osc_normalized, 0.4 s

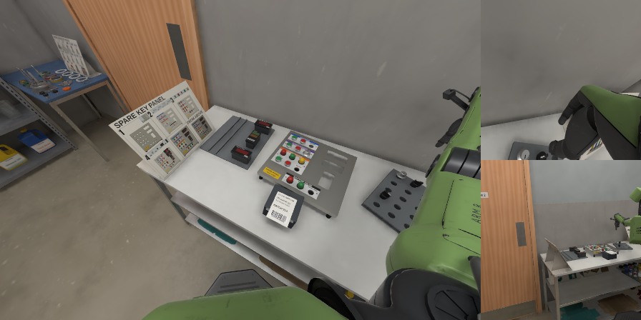R 463 -771 238, 0 0 -100, 18 -98 0, 18, tips 15 23 125, 15 70 125, 6 43 74, -10 41 66. Base. Camera 127 -8 629, 64 -7 -76, -10 -99 0

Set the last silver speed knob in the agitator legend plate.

[0.001, 0.004, -0.234, 0.000, 0.000, 0.000, 0.62, 0.000, 0.000, 0.000, 0.000, 0.000, 0.000, 0.000, 0.000, 0.000, 0.000, 0.000, 0.000, 0.000, 0.000, 0.000]
